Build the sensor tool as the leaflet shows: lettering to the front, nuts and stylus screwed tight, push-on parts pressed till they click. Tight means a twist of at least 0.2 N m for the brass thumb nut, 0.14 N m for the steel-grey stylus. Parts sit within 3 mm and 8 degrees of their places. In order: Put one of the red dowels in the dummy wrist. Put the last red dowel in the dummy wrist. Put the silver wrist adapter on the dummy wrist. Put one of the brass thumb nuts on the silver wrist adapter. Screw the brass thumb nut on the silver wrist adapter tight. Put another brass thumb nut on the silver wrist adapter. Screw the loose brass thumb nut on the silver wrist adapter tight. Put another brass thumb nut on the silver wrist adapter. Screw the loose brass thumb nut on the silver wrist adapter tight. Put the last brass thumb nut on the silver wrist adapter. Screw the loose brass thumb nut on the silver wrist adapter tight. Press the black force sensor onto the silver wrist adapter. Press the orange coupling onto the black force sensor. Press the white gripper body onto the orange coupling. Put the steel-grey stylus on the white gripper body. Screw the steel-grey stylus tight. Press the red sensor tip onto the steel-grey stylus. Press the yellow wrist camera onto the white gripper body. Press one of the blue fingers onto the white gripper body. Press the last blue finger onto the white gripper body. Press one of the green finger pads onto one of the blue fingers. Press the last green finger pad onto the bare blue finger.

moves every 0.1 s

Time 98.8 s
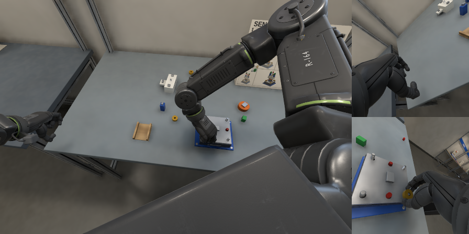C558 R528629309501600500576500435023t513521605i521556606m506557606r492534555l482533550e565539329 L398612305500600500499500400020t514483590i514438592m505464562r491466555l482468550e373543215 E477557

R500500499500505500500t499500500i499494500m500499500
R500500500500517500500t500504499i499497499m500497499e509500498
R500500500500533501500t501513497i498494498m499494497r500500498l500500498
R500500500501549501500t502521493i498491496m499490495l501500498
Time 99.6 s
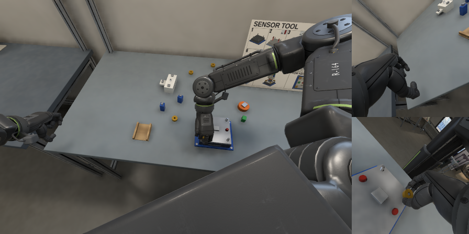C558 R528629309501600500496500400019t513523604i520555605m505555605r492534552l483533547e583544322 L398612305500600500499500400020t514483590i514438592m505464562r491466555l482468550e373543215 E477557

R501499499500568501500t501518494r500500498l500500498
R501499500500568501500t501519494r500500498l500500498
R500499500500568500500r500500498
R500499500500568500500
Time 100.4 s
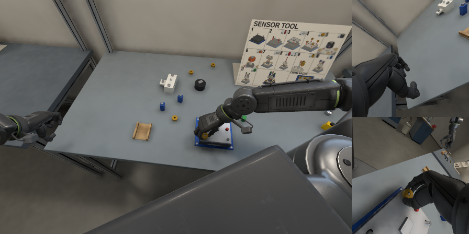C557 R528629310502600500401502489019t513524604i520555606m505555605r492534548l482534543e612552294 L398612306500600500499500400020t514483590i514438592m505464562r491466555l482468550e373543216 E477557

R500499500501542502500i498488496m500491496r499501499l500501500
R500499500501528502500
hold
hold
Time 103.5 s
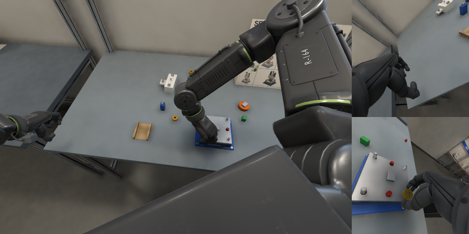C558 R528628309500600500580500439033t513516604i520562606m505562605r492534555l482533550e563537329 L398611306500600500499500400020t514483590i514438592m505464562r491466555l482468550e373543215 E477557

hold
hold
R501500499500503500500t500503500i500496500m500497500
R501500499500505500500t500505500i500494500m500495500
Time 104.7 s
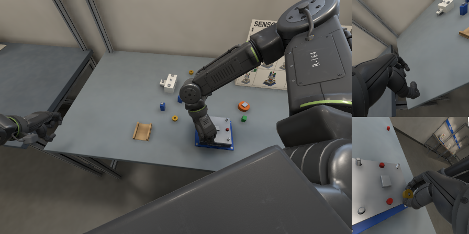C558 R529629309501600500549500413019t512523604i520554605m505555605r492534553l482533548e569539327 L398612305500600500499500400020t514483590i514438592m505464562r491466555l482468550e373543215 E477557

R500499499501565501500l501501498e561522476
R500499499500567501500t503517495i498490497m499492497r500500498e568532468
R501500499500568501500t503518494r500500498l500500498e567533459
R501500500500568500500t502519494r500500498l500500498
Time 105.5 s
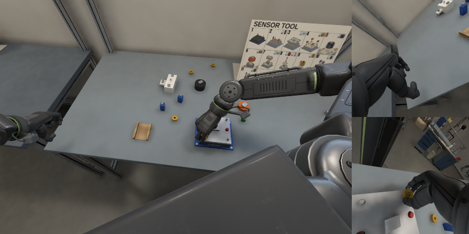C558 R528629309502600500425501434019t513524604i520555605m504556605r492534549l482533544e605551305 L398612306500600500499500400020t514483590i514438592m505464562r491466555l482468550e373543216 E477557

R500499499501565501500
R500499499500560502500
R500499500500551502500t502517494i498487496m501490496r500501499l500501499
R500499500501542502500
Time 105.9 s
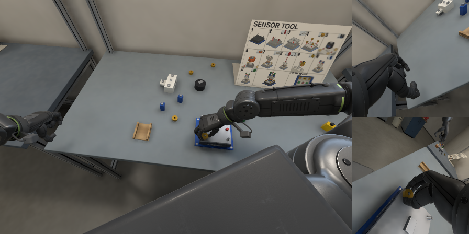C557 R529629310501600499400501502019t513524604i521555605m505556605r492535548l482534543e614552292 L398612306500600500499500400020t514483590i514438592m505464562r491466555l482468550e373543216 E477557

R500499500501528501500
hold
hold
hold
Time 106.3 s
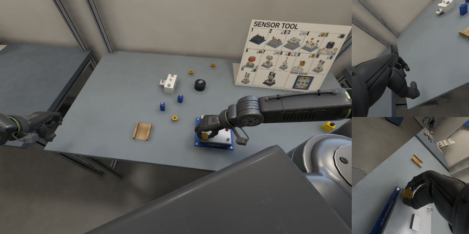C557 R528629309500600500402500521019t513524604i521555605m506556605r492535547l482534543e615552289 L398612306500600500499500400020t514483590i514438592m505464562r491466555l482468550e373543216 E477557

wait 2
Rt501514496i498491498m499493498l500501500
Rt500505499i499497499m500498499l500501500
Rt500499500i500501500m500501500l500499500
R500500500500496500500t500499500i500501500l500499500
R500500499500486500500t500498500i500502500m500502500
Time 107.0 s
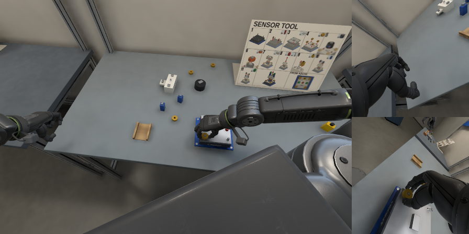C557 R528629310500600500402500520023t513522604i521557606m506557605r492535547l481534543e615552289 L398612306500600500499500400020t514483590i514438592m505464562r491466555l482468550e373543216 E477557

R500500499500473500500t500498500i500502500m500502500
R500500499500458499500t500495500i500506500m500505500r500500501l500500501
R500500499500447500500i499505500m500505500r500499504
R499499500500439501500r500499503l501499504
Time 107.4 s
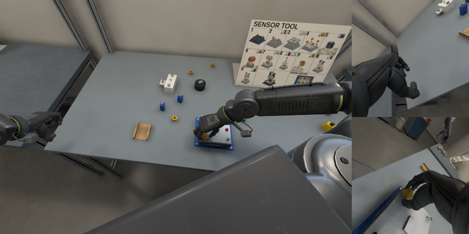C558 R529630310502600500400502491029t513519604i521560606m506561605r492535548l481534543e613552294 L398612306500600500499500400020t514483590i514438592m505464562r492466555l482468550e373543216 E477557

R499498499499434501500m500501500r500499506l501499503
R498498499499431501500
R499498499499430500500i500499499l501499502
R499499499499429500500r500500502l500499502
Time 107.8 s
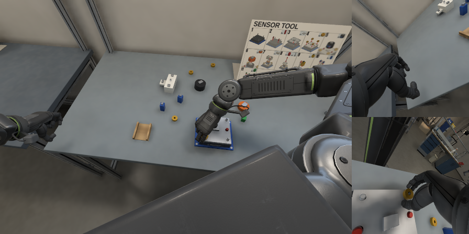C558 R528630309501600501429501429033t513517604i520563606m506563605r492534554l482533547e603553306 L398612306500600500499500400020t514483590i514438592m505464562r492466555l482468550e373543216 E477557

R500499499499429500500e451501543
R499499499499429499500l500500501e445491543
R500499499500429499500l500500501e439480542
R500499499500429499500e430467539 Le500500500
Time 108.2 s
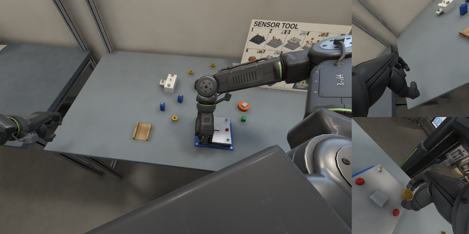C558 R528629309499600500498500400033t513517604i520562605m506563605r492534555l482532549e587551319 L398612306500600500499500400020t514483590i514438592m505464562r492466555l482468550e373543215 E477557

R501499500501431498500e429462532
R502499501501439498500l500501501e434463524
R503499501501450498500
R503499501500467498500
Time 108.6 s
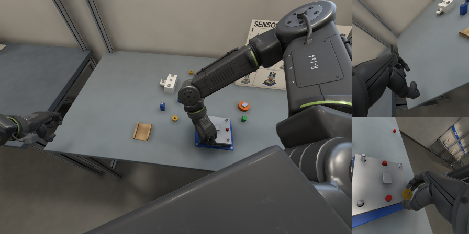C558 R528629309499600500564501423033t513517604i520562605m506563605r492534555l482532550e568541328 L398612305500600500499500400020t514483590i514438592m505464562r492466555l482468550e373543215 E477557

R502500500500482499500
hold
hold
hold
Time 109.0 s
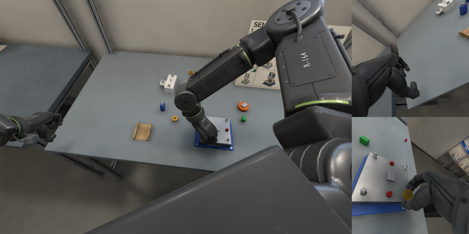C558 R528630309500600500579500439033t513517604i520562605m506563605r492534555l482533550e564540329 L398612305500600500499500400020t514483590i514438592m505464562r491466555l482468550e373544215 E477557

R501499499501498500500t500502500i500499500m500497500e494496500
R501499499501496500500t500504500i500496500m500495500e491492501
Rt500504500e490490501
R501500500500499500500t500504500i500496500m500495500
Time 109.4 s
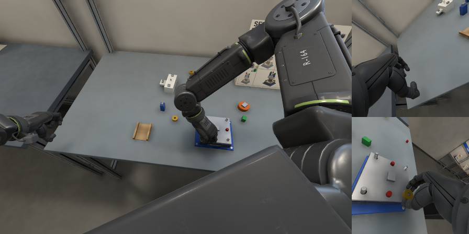C558 R528630309500600500581500441027t513520604i520559605m506559605r492534555l482533550e562538329 L398612305500600500499500400020t514483590i514438592m505464562r491466555l482468550e373543215 E477557

R501500500t500504500i500496500m500495500
R501500500500504500500m500495500e498496500
R501500500500518500500t500499500i500497501m500501500
R500500500500534500500i499496500m500501499
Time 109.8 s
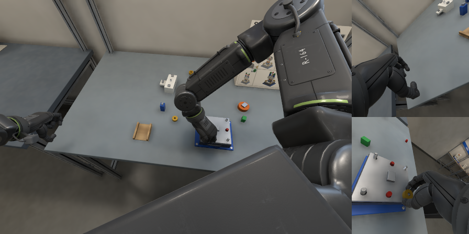C558 R528630309500600500578500438023t513521605i521556605m506557606r492534555l482533550e562537329 L398612306500600500499500400020t514483590i514438592m505464562r492466555l482468550e373543216 E477557

R501500499500551500500t500504499i499499500m500496499
R501500499500561501500t501512497i499496498m499492497r500500498l500500499e551515485
R500500499500567501500t501513497m499492498l501500498e563527477
R500500499500569501500t501514496i499494498m499492497r500500497e570533469
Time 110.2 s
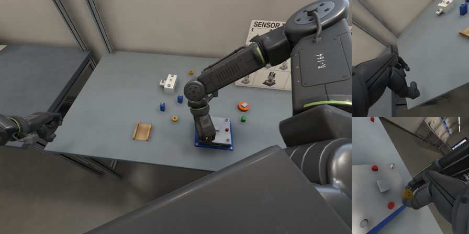C558 R528630309500600500530500405021t513522604i520555605m505556605r492534554l482533549e576541325 L398612305500600500499500400020t514483590i514438592m505464562r491466555l482468550e373543215 E477557

R500499499500570501500t501514496l501501498e573538459 Le500500502
R501499499500570500500t500516495i498492498m500492497r500500498l501500498
R501500500500570500500t500518495i498491498m500491497r500500498l500500498
R501499500500570500500t500520493i498490497m500490496r500500498l500500498
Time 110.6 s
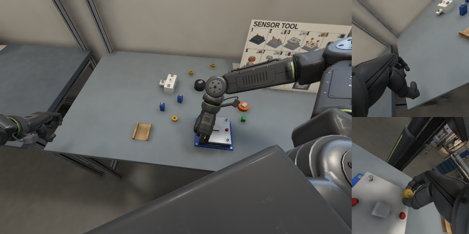C558 R528630309501600500456501410020t513523604i520555605m505555605r492534551l483533547e597550312 L398612305500600500499500400020t514483590i514438592m505464562r492466555l482468550e373543215 E477557

R500500500500570501500r500500498l500500498
R501500500501569501500r500500498
R500499500501566501500t501519494r500500498l500500498
R500499500501561501500
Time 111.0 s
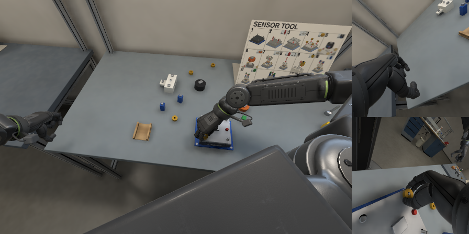C557 R528630310502600500406502465019t513524604i520556605m505556605r492534549l482533545e610552298 L398612306500600500499500400020t514483590i514438592m505464562r492466555l482468550e373543216 E477557

R500499499500553502500
R500499499500543502500t500518494m500489496r499501499l500501499
R500499499500529502500
hold
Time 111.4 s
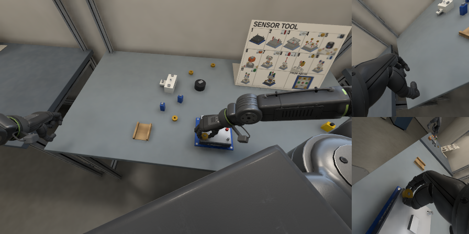C557 R528630310501600500401501515019t513524604i520556605m505555605r492535548l482534543e615553290 L398612306500600500499500400020t514483590i514438592m505464562r491466555l482468550e373543216 E477557

Rt499515495i499491497m500490496r500501499l500501499
Rt500518494i499490497
Rt500519494m499489496r500501499
hold
Rt500512497i498494499m500493498
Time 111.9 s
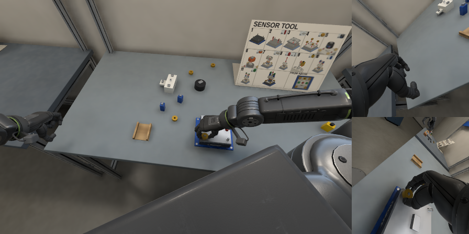C558 R528630309500600500402500521019t513523604i521555605m505555605r492536547l482535542e615553289 L398612306500600500499500400020t514483590i514438592m505464562r492466555l482468550e373543216 E477557

R500500500t500504499i499498499m501498499
Rt500499500i500501500m501501500
R500500500500499500500t500499500i500501500m500501500
R500500500500497500500t500499500i500502500m500502500
R500500499500486499500t500498500i500502500m500503500
R500500499500473499500t500495500i500505500m500505500r500500501l500500501
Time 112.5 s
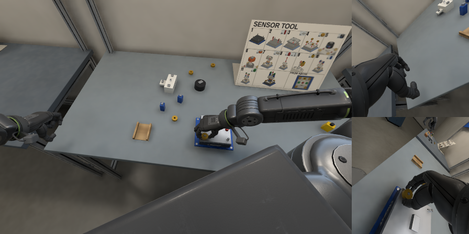C558 R528630310500600500401500517025t513521604i521558605m506558605r492536547l482535542e615553289 L398612306500600500499500400020t514483590i514438592m505464562r492466555l482468550e373543216 E477557

R500500499500458500500r500499503l500499503
R500499499500448500500t500497500i499503500l501497504
R500498499500439501500r500499506l500499504
R499498499499434501500r500500504l500500502
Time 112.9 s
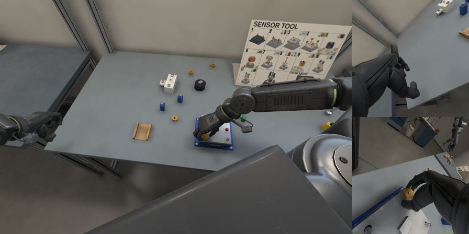C558 R529630310502600501405502468033t513517604i520562605m506562606r492534550l482533546e611552296 L398612306500600500499500400020t514483590i514438592m505464562r491466555l482468550e373543216 E477557

R499498499499431501500r500500502l500500501
R499498499498430501500r500500502l500500501e455501549
R499499499499429500500
R500499499499429499500l500500501
